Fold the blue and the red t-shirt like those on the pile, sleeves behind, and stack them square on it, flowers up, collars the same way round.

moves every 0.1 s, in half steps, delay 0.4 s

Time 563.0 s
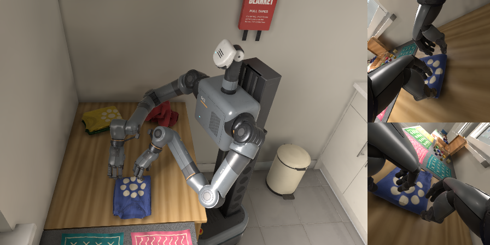C540 R442768472500600500495500400037t517520624i526573625m506573625r485574621e471734579 L468768475500600500571500570037t517480624i526427625m506427624r485426621e545744427

R506520499494498501500 L504520489500496500500
R504520500492498501500 L503520492500496500500
R503520501492498501500 L504520494
R503522501496498500500 L503520497500498500500
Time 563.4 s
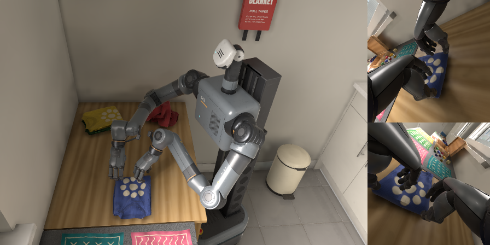C540 R443770472500600497496497400037t517520624i526573625m506573625r485574621e473735580 L468770473500600500571500571037t517480624i526427625m506427624r485426621e546743426

R502520499 L500520500
R500522500 L500520500
R500522500 L500520500
R500520500 L500518500
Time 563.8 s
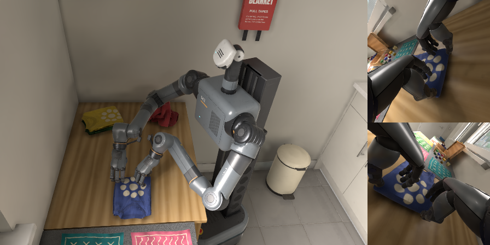C540 R444775472499600491497491400037t517520624i526573625m506573625r485574621e476738582 L469775471500600500569500572037t517480624i526427625m506427624r485426621e548744425

R500518500 L501516502
R500514500 L500512500
R500510500 L500512500
hold
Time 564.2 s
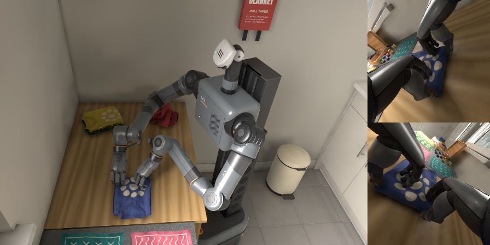C540 R444779471500600491498491400037t517520624i526573625m506573625r485574621e477739582 L469779471500600500568500573037t517480624i526427625m506427624r485426621e550745425

hold
Li500499500
Ri500501500 Lm500499501
hold
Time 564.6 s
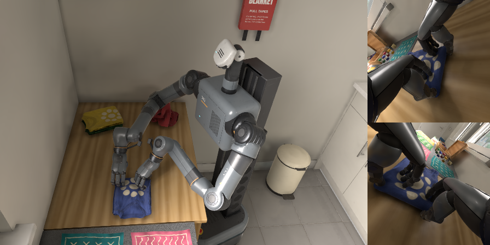C540 R444781471499600491498491400036t517520624i526573624m506573624r485574621e477740582 L469780471499600500568500573036t517480623i526427625m506427624r485426621e550746426

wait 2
R499508498t500505500i500496500m500496500r500496500 L499510498t500496500i500504500m500504500r500505500
R498508496 L498510496
R500508496t500505500m500496500r500496500 L496510495t500496500i500504500m500505500
R500508496t500504500i500496501m500496501r500496500 L496510495t500496500i500504500m500504500r500505500
R498508496t500504500m500496501r500496500 L498510495t500495500i500504500m500504500r500505500
R498508496t500504500i500496500m500496501r500496500 L498510495i500504500m500504500
R499508494t500504500i499494500m500495500r500496500 L496510495t500495500i500504500m500504501r500505500
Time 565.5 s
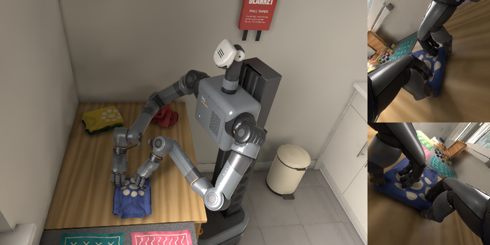C540 R444781471499600490498490400029t517524624i526569624m506570624r485570621e477740582 L469780471499600500568501573032t517478624i526429624m506430624r485430621e550746425

R499510494t500505500i499494500m500495500r500496500 Lt500494500i500504500m500504501r500505500
R498510496t500505500m500495500r500496500 L498510496i500504500m500504500r500505500
R498510496t500505500i499494500m500496501r500496500 L498510495t501493499i500504500m500505500r500505500
R498510496t500506499i499494499m500495500r500496500 L496510495t501493499i500505500m500505500r500505500
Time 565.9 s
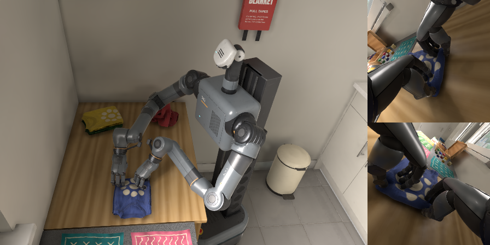C540 R444781470499600490498490400022t517527624i525565625m506566625r486566621e477740581 L468780470499600500568500573025t516475624i525433624m506434624r486435621e550745425

R498510496t500506499i499494499m500495500r500496500 L496510495t500493499i500505500m500505500r500505500
R498510496t500503500i499493500m500495500r500496500 L498510495i500505500m500505500r500505500
R498510496m500495500r500496500 L498510495t500494500i499506500m500505500r500505500
Ri499493499m500501500r500496500 Li499506500m500505500r500506500
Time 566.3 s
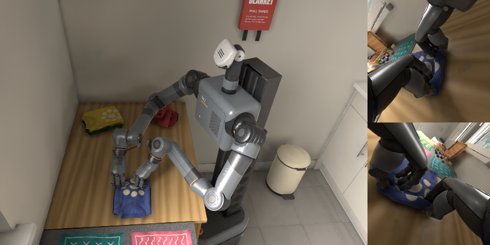C540 R444781468499600490498490400012t517531624i525559625m506560625r486561621e477740579 L467780469499600500569500573017t517471624i525437625m506439624r486440621e550745425

Rt501512497i499493498m500498499r501493500 Lt501494500i499506500m500505500r501506500
R498512501t503526492i499487495m500494498r501491500 Lt501498499i499507499m500505500r501506500
Rt505537485i498480491m500490496 Li499508499m500506500
Rt505538483i498478490m500490496 Li499508498m500506500
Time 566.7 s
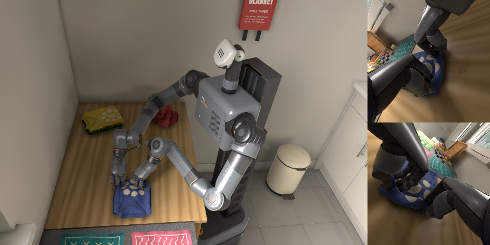C540 R444781467499600491498491400009t516529625i524554626m506556625r487557621e476740578 L466780469499600500569500573009t516468624i524442625m506443625r487446621e550745425

Lt501489498m500502499r500501499
Rm500491496 Lt502477493i499512495m500504497
Rt506537483 Lt504466485i499518491m500508494
Ri498477490m500490496 Lt505465484i498521490m500510495
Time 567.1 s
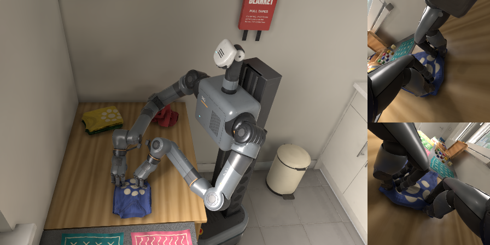C540 R444781467499600491498491400004t516533624i524552626m506554624r487549621e476740578 L466780469499600500569501573004t516468624i524447626m506448625r487452622e550745425

Ri498477489
Li498521490
Rt506538482i498477489m500490495 Li498522489
Lt505467484m500511494
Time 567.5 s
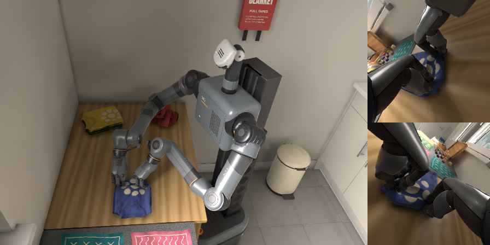C540 R444781467499600491498491400003t516533624i524552626m506554624r487549621e476740578 L466780469499600500569500573000t516463623i524448625m506449624r487452621e550745425

hold
R498506501 L502506499499500498500
R498500501499500498500 L502500499e496494495
R497490499 L499492498497500499500
R499478498497500499500 L501482497497500499500
R499468498 L501470497497500499500
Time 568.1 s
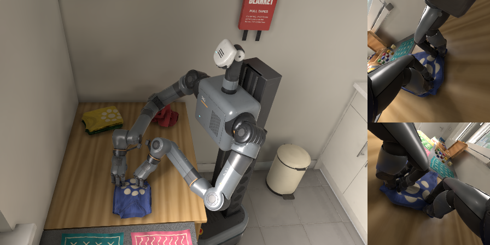C540 R444781467499600491498491400003t516533624i524552625m506554624r487549621e476740578 L466780469499600500569500573000t516461623i524448625m506449625r487452621e550745425

R499464498496500500500 L501464497496500500500
R499462498494502501500 L499464498493502499500
R499462498493504499500 L498466496493504499500
R498464496493506499500 L498466495493506499500
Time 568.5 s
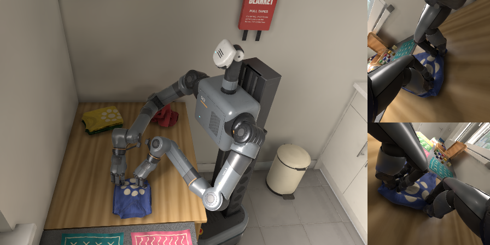C540 R444778467500599490498490401003t516534624i524552625m506553624r487549621e476740579 L466778468500600499568501573000t516461623i524448625m506449625r487452621e549744424

R496464495493506499500 L497466493493506499500
R495464494493504499500 L496464491493506499500
R493464494494504501500 L493464490493506499500e484480490
R493464494494506501500 L492466488493506499500e483478488
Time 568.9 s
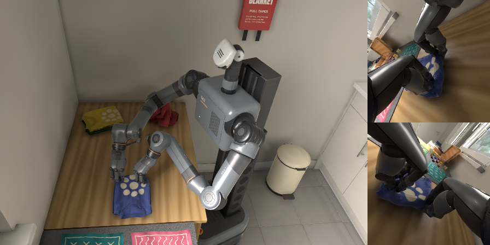C540 R444770466500599486496486401003t516534624i524552625m506553624r487549621e475738580 L466770468500600494570504572000t516461623i524448625m506449625r487452621e546742424

R492466493493506499500 L492466488494504501500
R492468493493504499500 L492468488494504501500
R490472493494504501500 L491470489494504501500
R493480494496504500500 L493478490496504500500
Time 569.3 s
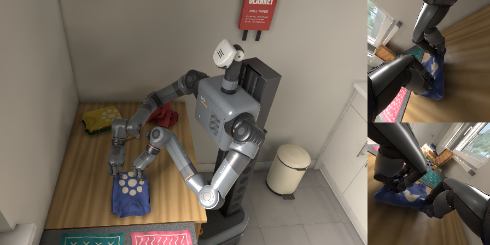C540 R443762465500598481492481402003t516534624i524552625m506554624r487549621e475738580 L465762466501599489573507568000t516461623i524448625m506449625r487452621e543739422

R496486495496502500500 L495486494497502499500
R499492498 L498492496
R500496500
hold
